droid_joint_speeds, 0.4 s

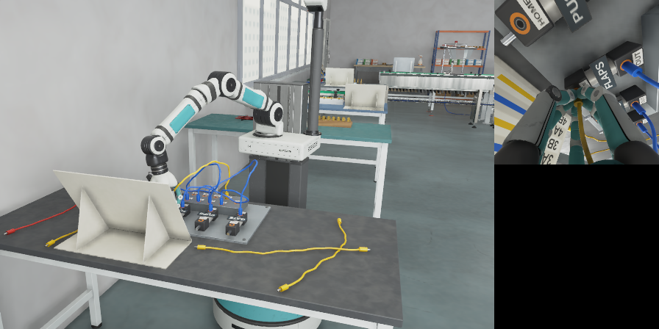R joints 14 57 66 11 63 -123, 701 -115 891, -7 19 -98, -23 95 20, 9, tips 0 -10 145, 12 -4 147, 9 11 146, -8 10 146, -10 -3 145. Torso joints 704. Base. Camera 1864 764 1499, -86 -42 -29, -44 90 1

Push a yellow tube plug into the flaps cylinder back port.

[0.00, 0.04, -0.02, 0.00, -0.02, 0.00, 0.88, 0.000, 0.000, 0.000, 0.000, 0.000, 0.000, 0.000, 0.000, 0.000, 0.000, 0.000, 0.000, 0.000, 0.000, 0.000, 0.000, 0.000, 0.000, 0.000]
